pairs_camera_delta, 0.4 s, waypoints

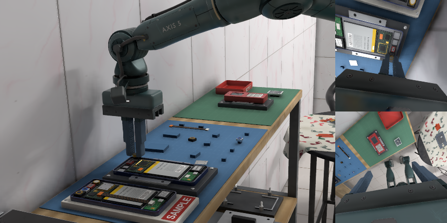R 305 -296 1323, 4 96 28, 67 -24 71, 110. L -64 76 980, 4 96 27, -91 -8 42, 11. Camera 382, -4 -96 -28

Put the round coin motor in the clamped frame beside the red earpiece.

R: position x=+0 y=+0 z=+0 | L: position x=-2 y=+2 z=-3 rotation rx=-0.2 ry=+0.0 rz=+0.2 grip=-2
